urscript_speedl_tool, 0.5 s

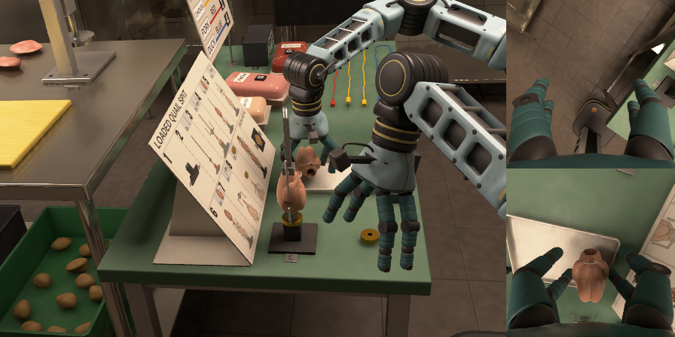R 63 679 1079, 0 100 -1, -100 0 -9, 75, tips 19 -46 131, 19 46 131, -19 31 132, -19 -32 132. L 111 517 631, -27 94 -20, -43 7 90, 112, tips 19 66 131, 19 -66 131, -19 -66 131, -19 66 131. Base. Camera 729, -5 53 85, 100 9 0

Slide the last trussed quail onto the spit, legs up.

speedl(in_tool([0.083, 0.001, -0.202, -0.78, -0.01, 0.87]), a=5) # right
rq_move(82) # right
set_thumb([0.000, 0.000, 0.000]) # right
set_index([0.000, 0.000, 0.000]) # right
set_middle([0.000, 0.000, 0.000]) # right
set_ring([0.000, 0.000, 0.000]) # right
speedl(in_tool([0.000, -0.001, 0.000, 0.00, 0.00, 0.00]), a=5) # left
rq_move(0) # left
set_thumb([0.000, 0.000, 0.000]) # left
set_index([0.000, 0.000, 0.000]) # left
set_middle([0.000, 0.000, 0.000]) # left
set_ring([0.000, 0.000, 0.000]) # left
set_base([0.000, 0.000, 0.000])
